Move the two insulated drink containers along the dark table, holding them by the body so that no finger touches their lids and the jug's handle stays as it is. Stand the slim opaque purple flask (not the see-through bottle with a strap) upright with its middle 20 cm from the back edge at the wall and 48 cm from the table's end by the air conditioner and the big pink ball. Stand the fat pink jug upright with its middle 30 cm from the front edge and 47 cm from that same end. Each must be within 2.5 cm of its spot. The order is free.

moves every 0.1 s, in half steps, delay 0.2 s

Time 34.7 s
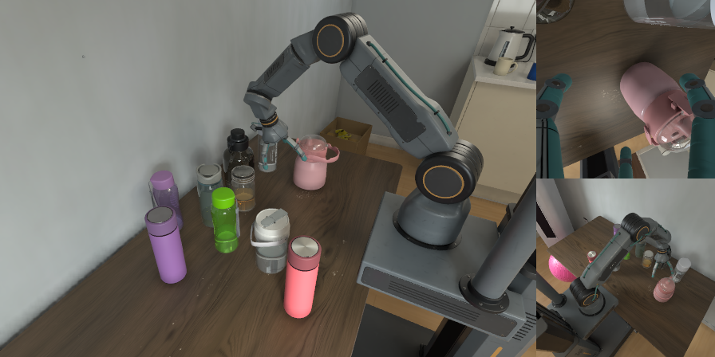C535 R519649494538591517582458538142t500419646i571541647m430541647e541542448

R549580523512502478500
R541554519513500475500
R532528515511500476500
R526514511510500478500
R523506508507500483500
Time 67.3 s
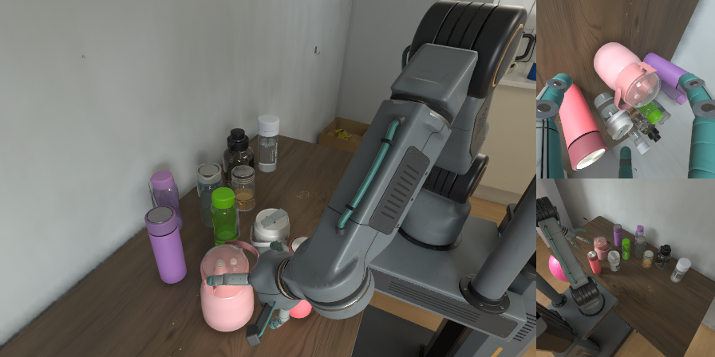C535 R496625341462577552454436561142t500419647i570540647m430540647e559523351

hold
hold
hold
hold
hold
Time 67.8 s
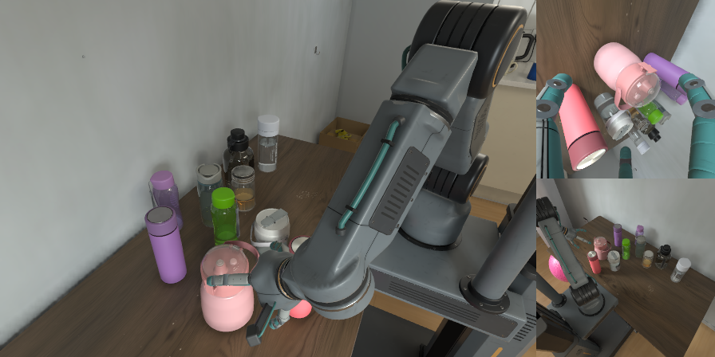C535 R496625341462577552454436561142t500419647i570540647m430540647e559523350

done
